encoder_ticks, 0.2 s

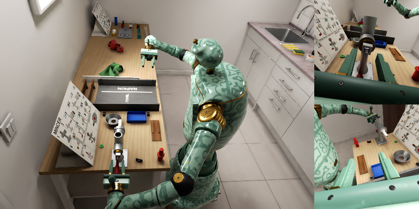R joints 49 68 -21 106 -68 94 -87, 426 -243 1122, -5 94 -34, 100 5 0, 50. L joints 61 67 -78 61 -34 106 -156, 486 377 940, 18 -98 -1, -98 -18 -9, 40. Torso joints 285. Base. Camera 318 942 1811, 1 -76 -65, -99 -9 8
2609,2817,1806,3258,1273,3123,1054,50,2741,2811,1162,2737,1666,3252,271,40,285,0,0,2048

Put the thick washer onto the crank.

2608,2818,1807,3259,1274,3123,1053,50,2770,2843,1171,2792,1653,3207,308,43,285,0,0,2048
